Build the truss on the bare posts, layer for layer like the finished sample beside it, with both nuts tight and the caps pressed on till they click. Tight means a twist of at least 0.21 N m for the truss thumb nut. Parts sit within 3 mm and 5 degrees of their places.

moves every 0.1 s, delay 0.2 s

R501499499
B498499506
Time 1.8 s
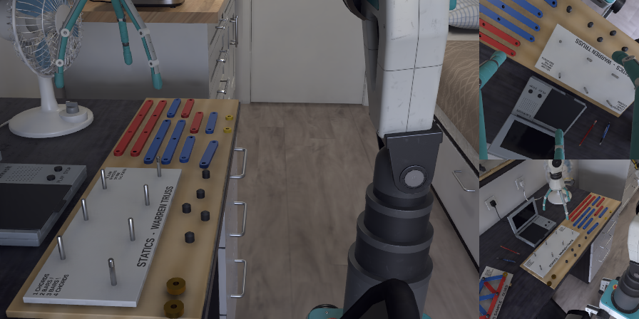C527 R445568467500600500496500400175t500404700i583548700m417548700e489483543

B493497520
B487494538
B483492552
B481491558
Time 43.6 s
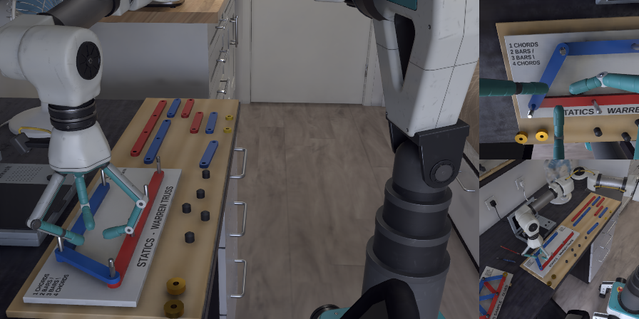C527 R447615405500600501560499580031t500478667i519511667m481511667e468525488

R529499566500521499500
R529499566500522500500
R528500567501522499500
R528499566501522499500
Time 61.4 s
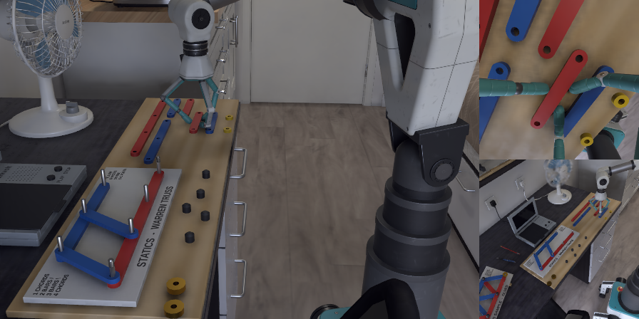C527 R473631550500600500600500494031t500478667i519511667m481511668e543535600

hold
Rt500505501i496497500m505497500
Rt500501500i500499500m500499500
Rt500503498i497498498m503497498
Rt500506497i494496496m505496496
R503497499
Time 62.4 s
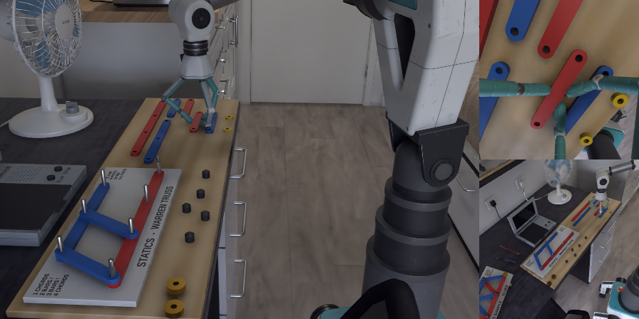C527 R474631550500600500600500494022t500480667i513510666m487510666e544535600

R494460475500488500500
R490462462500485500500
R488468450500483500500
R485477442500481500500i499496499m501495499
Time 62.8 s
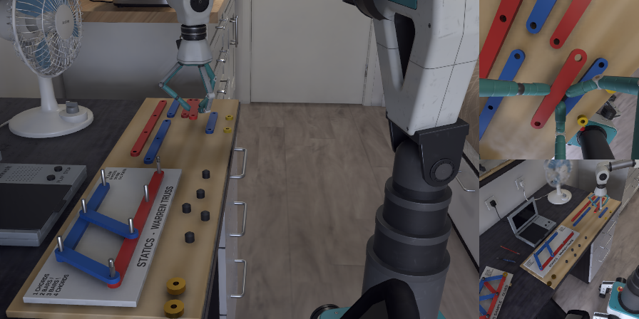C527 R473620546500600500600500503021t500480667i513509666m488509667e543534600

R484485437500481500500e440478478
R483492435500481500500e438477472
R483495435500481500500i497497498m503496498e439477468
R483497435500481500500e442481465
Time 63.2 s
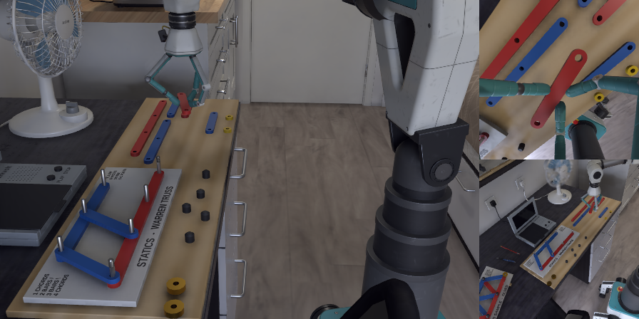C527 R468611529500600500597500523021t500480667i513509667m487509667e526528595

R483499435500481500500e444484461
R483499435499481500500e447487457
R483499435499481500500
R483499435499481501500
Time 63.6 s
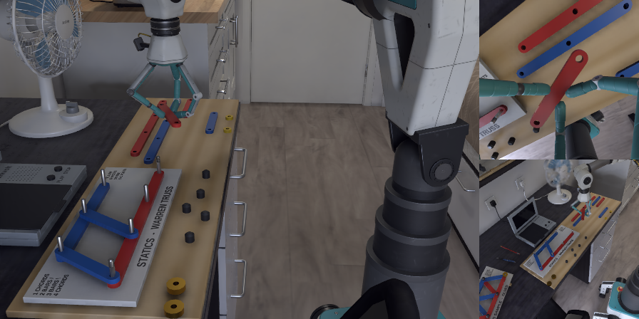C527 R462610507500600501590499544021t500480667i512510666m488509667e505521582

R483499435499481501500
R484499436500481501500
R485498439500482500500e466496450
R486499444500483500500
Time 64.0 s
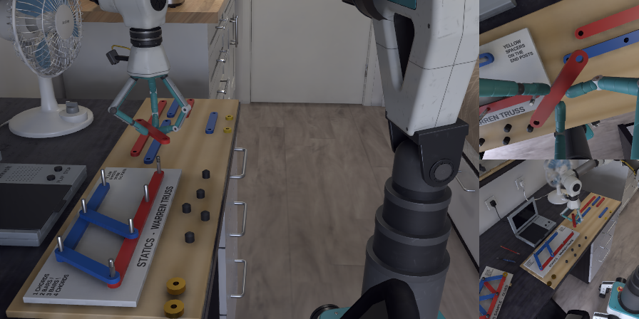C527 R456610485500600500577500563021t500480667i512510666m488509667e488517565

R487499450499485501500i499496498
R489501457499488501500
R491504464499490501500
R494507473499493501500
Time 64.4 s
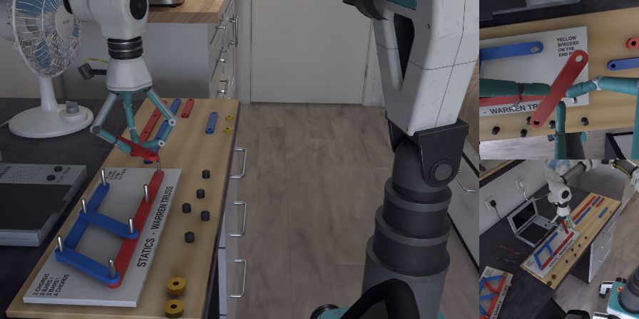C527 R450610465501600501563499578021t500480667i512509666m488509667e477516547

R497511482
R499511491500498500500
hold
hold
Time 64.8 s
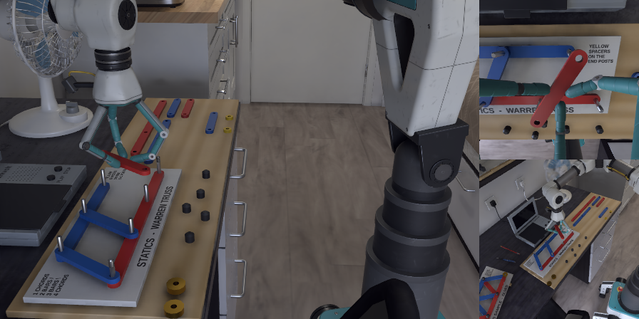C527 R448613455500600500555500583021t500480667i512509666m488509667e472518538

hold
hold
hold
hold
hold
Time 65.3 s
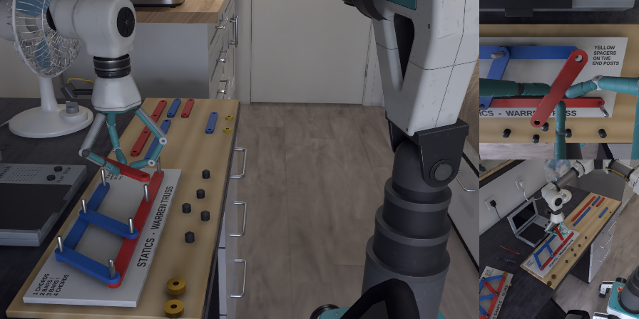C527 R447615454500600500555500584021t500480667i512509666m488509667e472519537

Ri499495499m502496497
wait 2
R502502499499500500500
R502505499499499499500t500506497m501496499
R502506499
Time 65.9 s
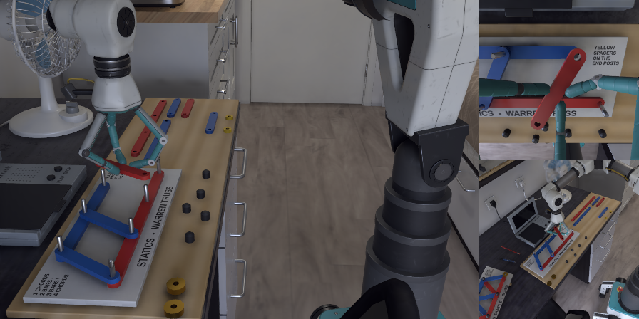C527 R447615454500600500555500584021t500480667i513509666m489509666e472519537

R501505499499500499500
R501504499
R501503500
R501502500
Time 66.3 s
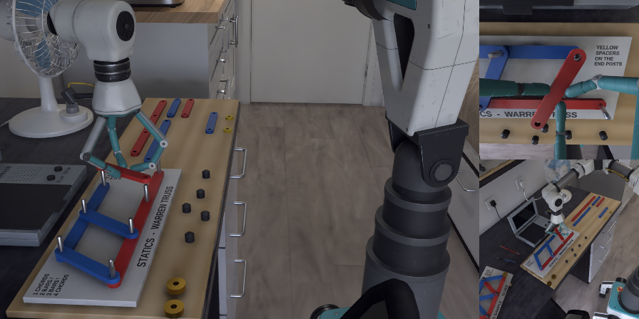C527 R448617454501600499554500584021t500480667i513509666m489509666e472521537

R501502500
R501502499
R501503499
hold
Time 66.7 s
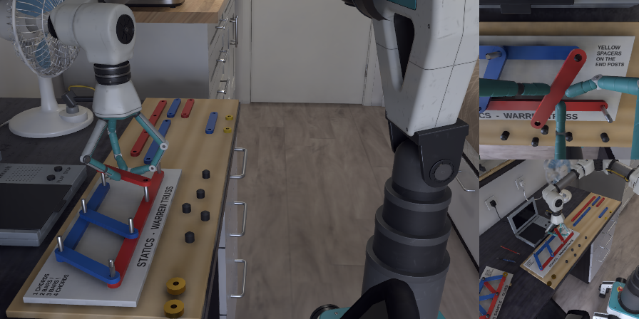C527 R448618454502600499554500584021t500480667i513509666m488509666e472521537

Rm500495498
hold
hold
R502503500
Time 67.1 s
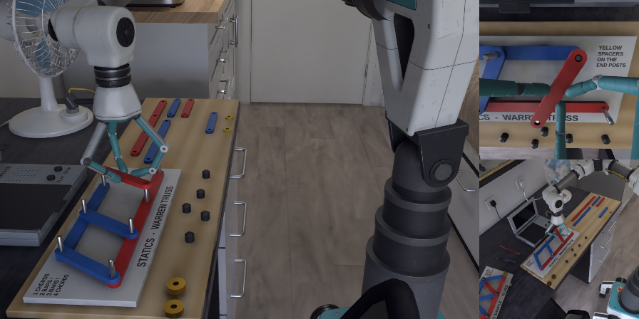C527 R448619454502600499555500584021t500480667i513509666m488509666e472522537

R502507500t500506498i498497498m502497498
R502510500
R501511499
R501511499
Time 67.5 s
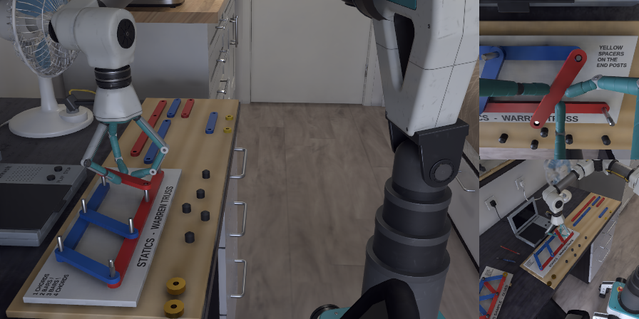C527 R448620454502600499554500584021t500480667i512509666m488509666e472523537

R501511499
R501508499
R501506499
hold
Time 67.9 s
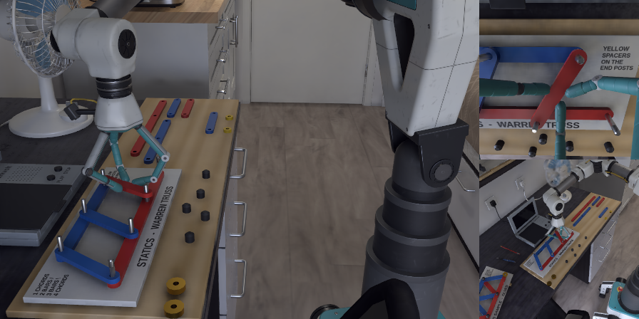C527 R448624454502600499554500584021t500480667i512509666m488509666e471525537

hold
hold
hold
R501499500t500503498i499498499m501498499
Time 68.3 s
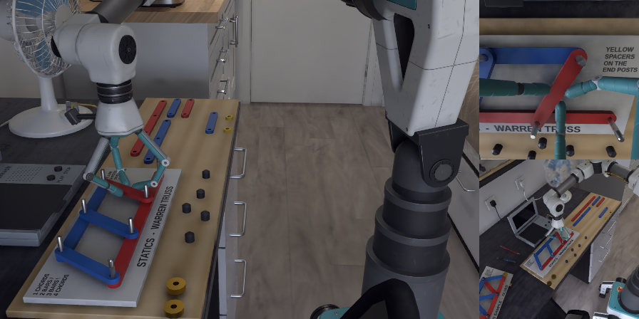C527 R448626454502600499554500584021t500480667i512509666m488509666e471526536

Rt500499500i499500500m501500500
Ri501500500m499500500
Rt500499500i502501500m498501500
Rt500498500i503501500m497501500
hold
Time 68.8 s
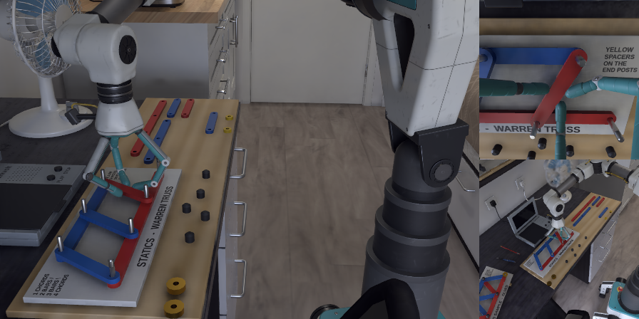C527 R448626454502600499554500584022t500479667i512510666m488510666e471526536

hold
Ri503501501m496501501
R501495499t500501500i504501501e500496499
R501487499
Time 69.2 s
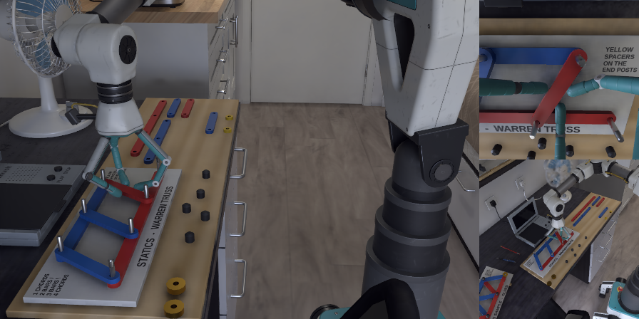C527 R448626454502600499554500584027t500477667i515511666m485511666e471526536

R502477500m498500500
R504468504
R509469515m499500500
R518477530
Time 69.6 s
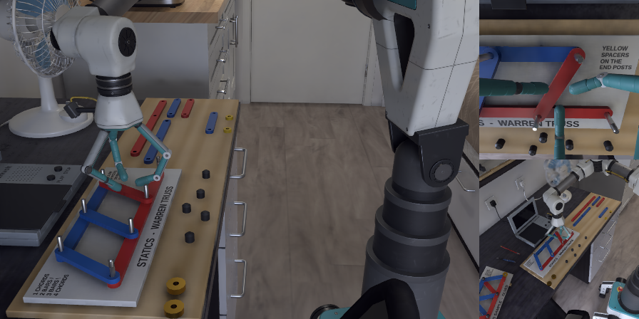C527 R448622454501600498554500584031t500478667i519511667m481511667e472523537

R526487545501501500500
R532494555
R534497559e535497558
R535498560
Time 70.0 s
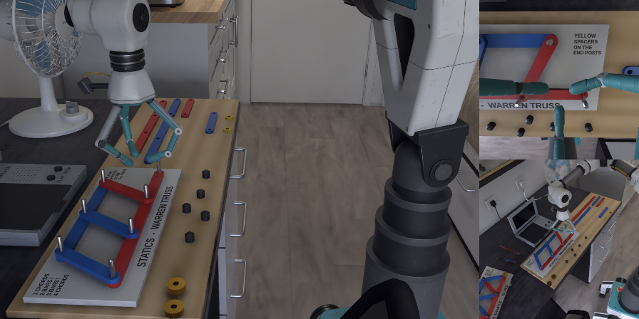C527 R454615465501600499555500584031t500478667i519511667m481511667e476519546

R535499560
R536499560501500500500
R536499560
R536499560
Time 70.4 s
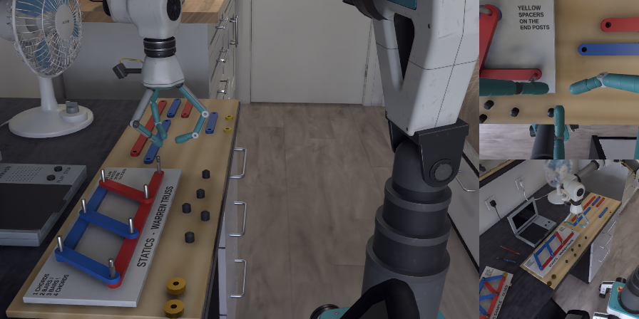C527 R465614486501600499555501583031t500478667i519512667m481511667e489519566

R535499560
R535499560501500500500
R534499558
R533500556
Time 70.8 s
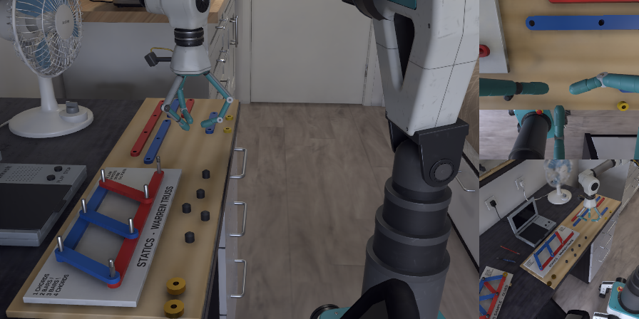C527 R476614507500600499555501583031t500478667i519512667m481511667e508524585

R530503552
R527507546
R523512538e559521511
R518517529501500500500
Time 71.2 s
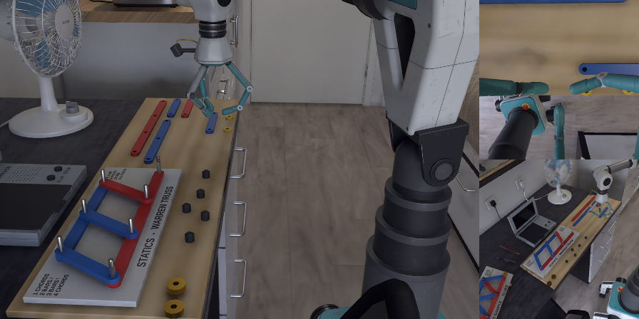C527 R486615526500600499555501583031t500478667i519512667m481511667e535531598

R512520519
R507520510
R504516504
hold
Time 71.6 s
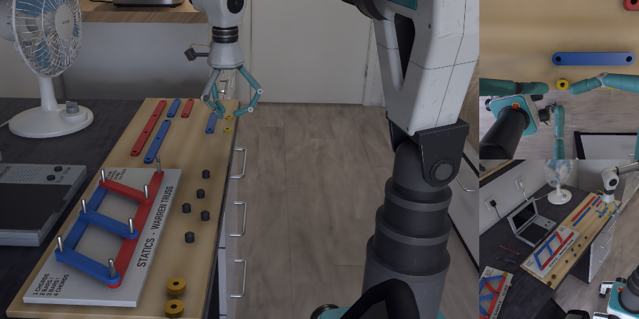C527 R492621536500600499555501583031t500478667i519512667m481511667e551537601

hold
hold
hold
R500504499t500501500i500499500
R500509500t500503499i497497499m503498499
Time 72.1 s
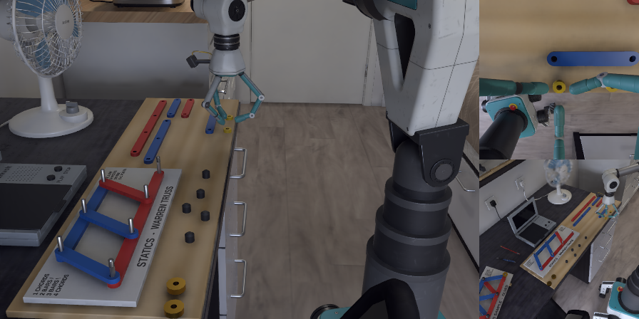C527 R493625537500600500555500583031t500478667i519512667m481511667e552537601

R500512500t500502500i499499500m501499500
R501512500t500501500i499499500m502499500
R501510499t500504499i496498499m504498499
R500509499t500501500i499500500m501500500
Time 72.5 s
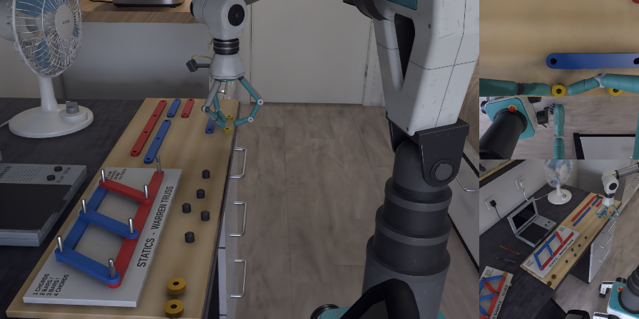C527 R492628537500600500555500583027t500480667i517510667m483510667e551537601

R500507499i501501501m499500501
R501505499i502501501
Rm499500501
hold
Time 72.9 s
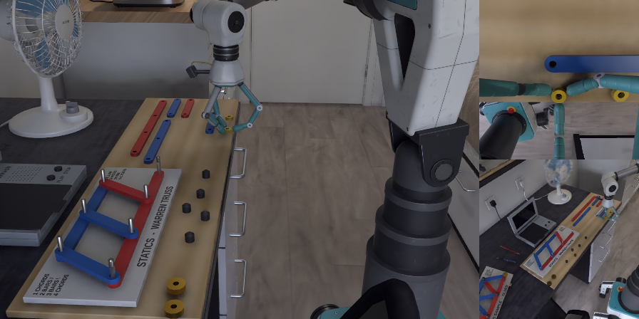C527 R492631537500600500555500583025t500481667i516510667m484510667e550537601

Rt500499501
R501500499
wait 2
Rt500504501i496498500m505498500
hold
Rt500504501i496498501m501500500
Rt500504500i496498500
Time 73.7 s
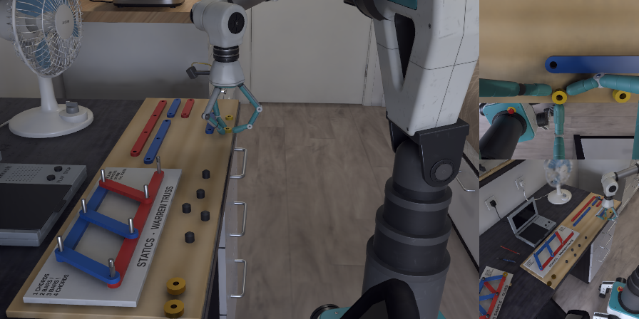C527 R492631537500600500555500583022t500483667i515509667m484509668e550537601

Rt500505500i496497500m499500499
Ri496497500
Rt500500499i499499499m503498499
Rt500501498i497498497m507496497
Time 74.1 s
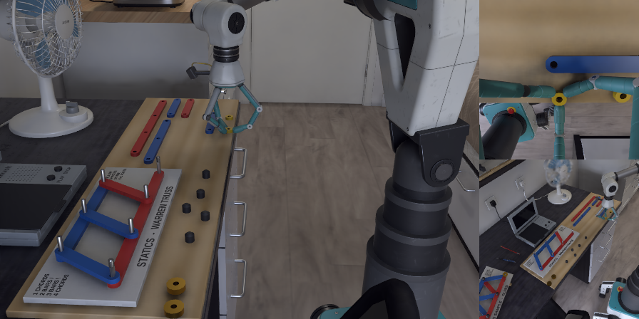C527 R492631537500600500555500583016t500488667i510506668m484510668e550537601

Rt500503498i496498497m508495496
hold
R501495499t500503499i495499498
R501488499t500502499i496499498m506497497
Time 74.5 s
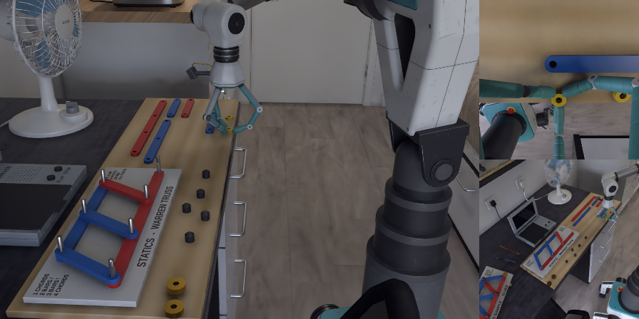C527 R492632537500600500555500583014t500489666i510505667m484509667e550537601

R500477497
R498467494i495499498m506497497
R494461485
R488459473
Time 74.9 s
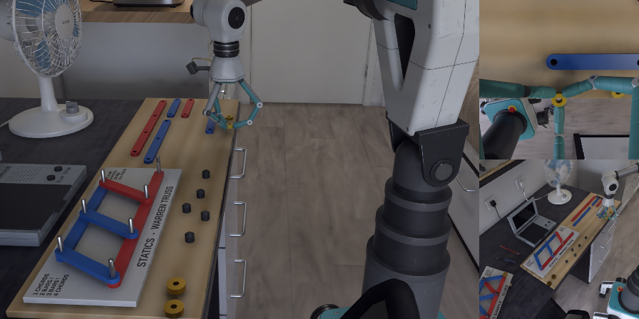C527 R492627537500600500555500583014t500489666i510505667m485509667e551537601

R482463460
R477470449
R474479441e422472475
R472487437e420470466
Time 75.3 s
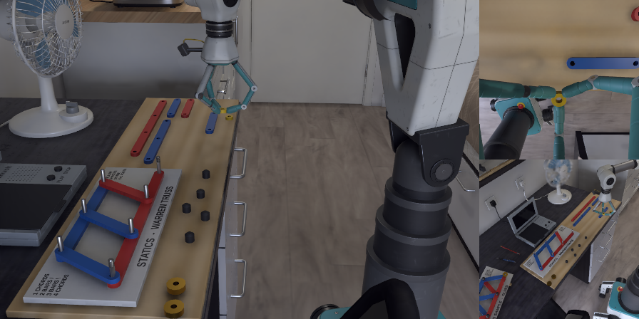C527 R488615528500600500555500583014t500489666i510505667m485509667e542534600

R471493436e423470460
R472496436
R472498437
R473498439
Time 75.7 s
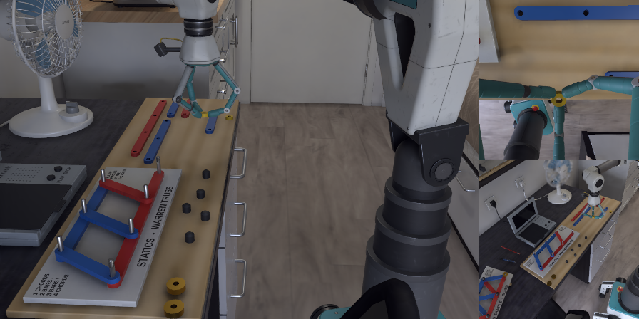C527 R478610507500600500555499583014t500489666i510505667m485509667e515524589

R475499443
R478499448
R481501455e468495461
R484504463
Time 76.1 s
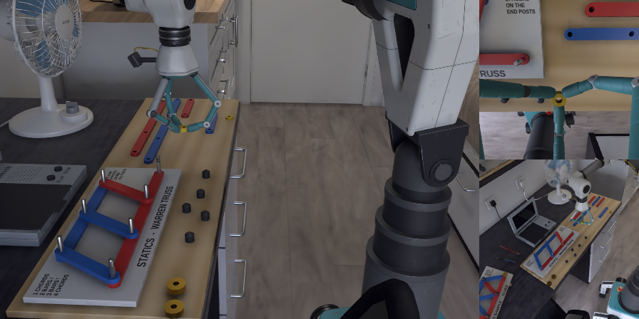C527 R469610487500600500555499583014t500489666i510505667m485509667e493518571

R488507472
R493512482
R497511491
R499507496
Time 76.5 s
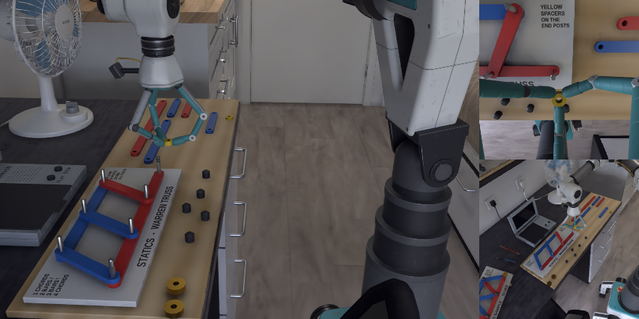C527 R463612474500600500555500583014t500489666i510505667m485509667e483517559

hold
R501500499
hold
hold
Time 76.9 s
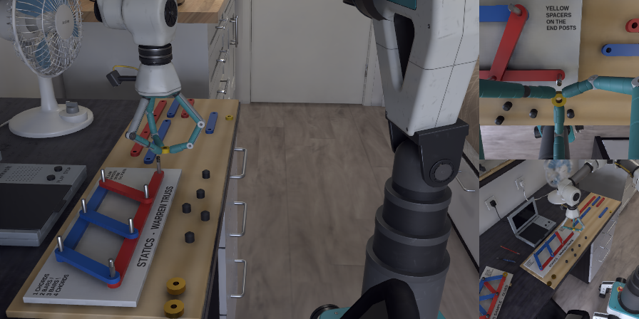C527 R462615473500600500555500583014t500489666i510505667m485509667e481518556

R498500500501500500500i494500497m507497497
R494501500502500500500
R491503500503500500500
R490503500
R493503500
R497503500
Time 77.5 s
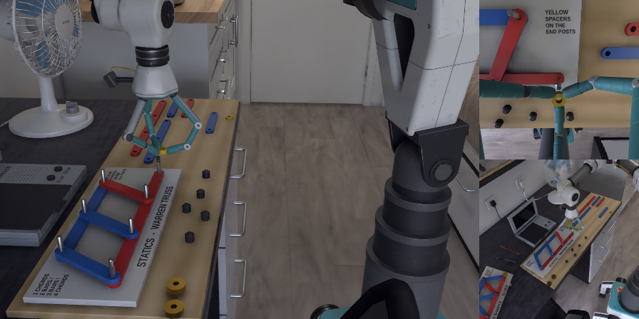C527 R461615473500600501555499583014t500489666i509506667m485509667e481518555

R500504500
R501504499
R501504499
R501503499
